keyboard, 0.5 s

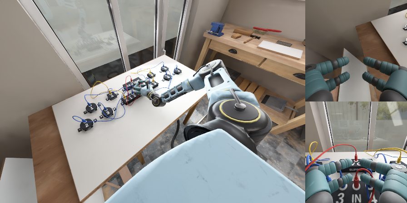R -101 492 543, -64 5 77, 77 0 64, 13, tips 19 -15 109, 19 14 109, -19 16 109, -19 -15 109. L -562 405 -16, -50 62 60, 85 23 47, 26, tips 19 21 109, 19 -21 109, -19 -21 109, -19 21 109. Base. Head -40 52. Camera 586, 0 79 61, 100 0 0

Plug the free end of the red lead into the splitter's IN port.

R> d14 r4 s17 z13 thumb 0 -7 0 index 0 7 0 middle 0 8 0 ring 0 -6 0
